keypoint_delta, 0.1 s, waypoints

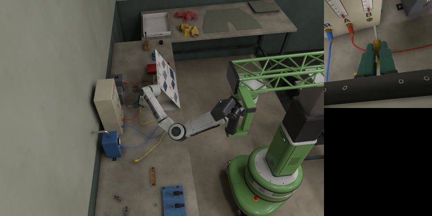R -262 1268 1184, -63 76 17, 8 -15 99, 13. Base. Camera 2252, -5 74 67, 100 6 0

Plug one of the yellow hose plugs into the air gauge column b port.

R464559517502500488495505464
